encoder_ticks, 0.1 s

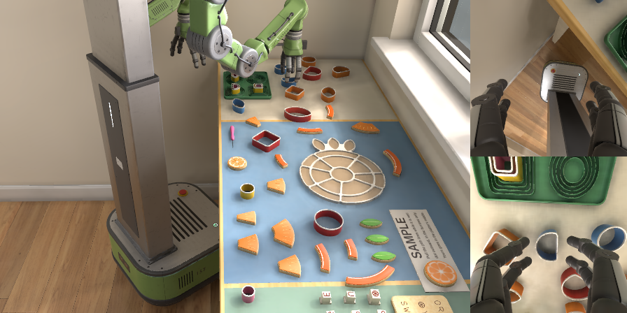R joints -10 -1 40 76 115 153 67, 498 -127 45, 0 0 -100, 53 85 0, 59, tips 19 -38 146, 18 37 147, -18 37 146, -18 -37 146. L joints -4 -65 59 119 121 147 -139, 240 186 67, 0 0 -100, 11 -99 0, 126, tips 18 74 147, 18 -74 147, -18 -74 147, -18 74 147. Torso joints 691. Base. Camera -647 -1241 825, 50 63 -60, 79 -61 2
1938,2038,2499,2914,3360,3793,2809,59,19,-38,146,18,37,147,-18,37,146,-18,-37,146,2003,1305,2714,3404,3420,3725,466,126,18,74,147,18,-74,147,-18,-74,147,-18,74,147,691,0,0,2048

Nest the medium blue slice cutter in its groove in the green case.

1940,2043,2474,2927,3378,3771,2825,52,19,-33,146,18,31,147,-18,32,146,-18,-31,146,2002,1305,2714,3404,3420,3725,466,126,18,74,147,18,-74,147,-18,-74,147,-18,74,147,691,0,0,2048
